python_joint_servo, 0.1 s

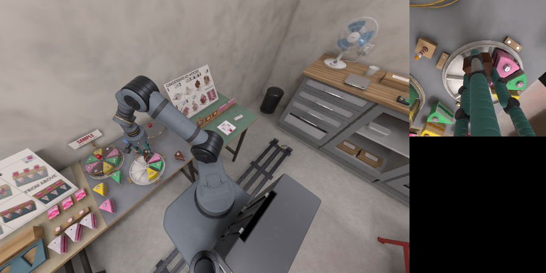R joints 34 -59 45 99 -10 41 29, 548 74 67, 0 1 -100, -27 -96 -1, 40. Torso joints 794. Base. Camera -7 117 800, 43 -42 -80, -70 -72 0
arm.servo_j([0.601, -1.025, 0.780, 1.736, -0.181, 0.720, 0.508])
arm.gripper.move(0.040)
torso.move(0.794)
base.move(0.000, 0.000, 0.000)

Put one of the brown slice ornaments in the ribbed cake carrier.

arm.servo_j([0.603, -1.028, 0.783, 1.739, -0.179, 0.712, 0.510])
arm.gripper.move(0.030)
